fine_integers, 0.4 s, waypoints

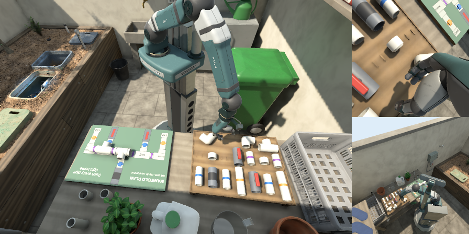R 76 544 1029, -43 41 -80, 57 -56 -60, 46, tips 15 16 124, 24 78 126, 6 78 126. Base. Camera 537 697 1732, -39 -47 -79, -75 67 -2
7632,54431,102889,-23340,-9843,3337,4647,1476,1629,12443,2402,7771,12582,611,7781,12572,0,0,0

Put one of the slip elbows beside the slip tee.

-470,61133,103547,-23852,-8149,2736,4624,1486,1598,12445,2400,7790,12583,607,7787,12568,-1,0,0
